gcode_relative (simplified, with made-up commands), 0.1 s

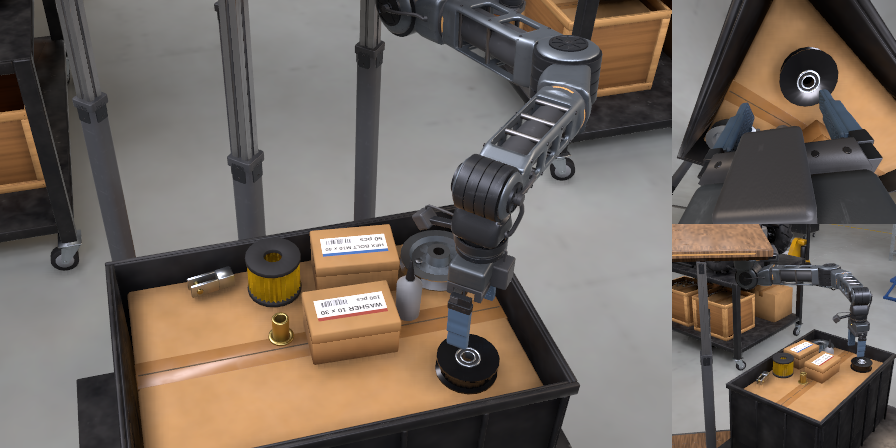R 685 -551 1126, 2 0 -100, 4 -100 0, 94. Camera 954 -1382 2028, -38 65 -65, 86 51 0

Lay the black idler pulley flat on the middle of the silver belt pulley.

G91 G1 X3.8 Y-9.6 Z-1.9 A0.0 B0.7 C-0.7 S94.0
